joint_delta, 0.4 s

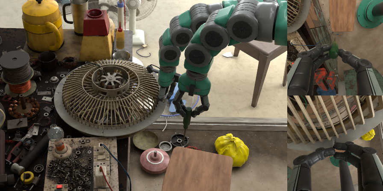R joints -17 21 -3 9 3 27 117, 740 58 78, 0 0 -100, -8 -100 0, 0, tips 0 -8 129, 12 6 131, -12 3 129. L joints -7 7 12 19 -23 26 3, 600 290 271, 3 1 -100, -100 -3 -3, 12, tips 0 14 145, 12 -16 146, -12 -13 146. Camera 435 1195 1163, 24 -70 -67, -94 -35 3

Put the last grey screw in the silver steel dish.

R500497501497500507500501t500502499i500497498m500500500 L500500500500500500500489t500482492i500518492m500513495
